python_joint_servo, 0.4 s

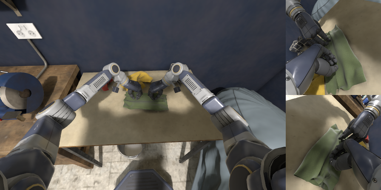R joints 27 59 -62 59 83 -80 -69, 557 -106 830, -1 -1 -100, 2 100 -1, 0, tips 16 42 122, 21 54 124, 4 56 124, -13 58 122, -28 60 109. L joints 15 66 -69 49 92 -72 -67, 571 19 829, 0 1 -100, 3 100 1, 5, tips 15 -37 124, 21 -57 125, 4 -57 125, -13 -58 121, -27 -60 109. Torso joints 546. Base. Head -3 50. Camera 112 -4 1403, 64 -3 -77, -5 -100 0
right.servo_j([0.480, 1.029, -1.078, 1.025, 1.450, -1.404, -1.196])
right.gripper.move(0.000)
right.move_thumb(0.016, 0.042, 0.122)
right.move_index(0.021, 0.054, 0.124)
right.move_middle(0.004, 0.056, 0.124)
right.move_ring(-0.013, 0.058, 0.122)
right.move_little(-0.028, 0.060, 0.109)
left.servo_j([0.260, 1.143, -1.207, 0.864, 1.601, -1.262, -1.176])
left.gripper.move(0.005)
left.move_thumb(0.015, -0.037, 0.124)
left.move_index(0.021, -0.057, 0.125)
left.move_middle(0.004, -0.057, 0.125)
left.move_ring(-0.013, -0.058, 0.121)
left.move_little(-0.027, -0.060, 0.109)
torso.move(0.546)
base.move(0.000, 0.000, 0.000)
head.move(-0.054, 0.872)

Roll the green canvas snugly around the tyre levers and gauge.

right.servo_j([0.495, 0.995, -1.087, 1.044, 1.431, -1.390, -1.203])
right.gripper.move(0.006)
right.move_thumb(0.015, 0.036, 0.124)
right.move_index(0.021, 0.057, 0.126)
right.move_middle(0.004, 0.057, 0.125)
right.move_little(-0.027, 0.061, 0.109)
left.servo_j([0.281, 1.112, -1.226, 0.897, 1.589, -1.239, -1.172])
left.move_thumb(0.015, -0.036, 0.124)
left.move_index(0.021, -0.057, 0.126)
left.move_ring(-0.013, -0.058, 0.122)
